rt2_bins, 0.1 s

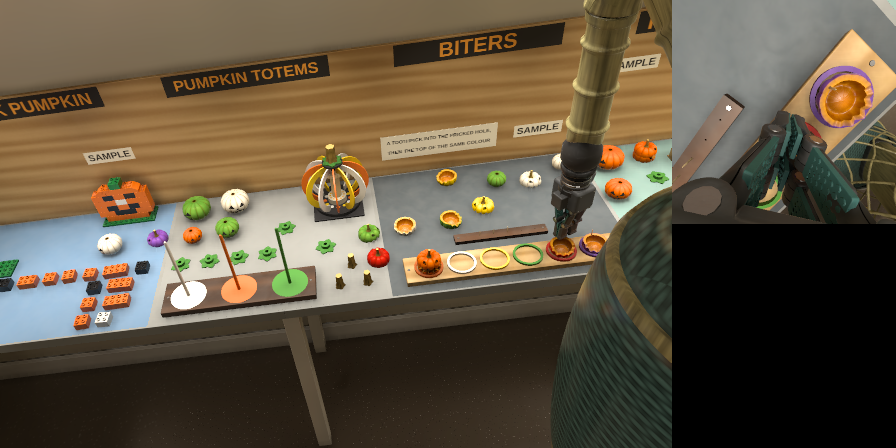R 492 -395 62, 0 -1 -100, -99 17 0, 1. Base. Camera -64 557 1054, 65 -37 -67, -58 -81 -12

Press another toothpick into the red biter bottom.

0 128 128 128 128 128 128 219 128 128 128
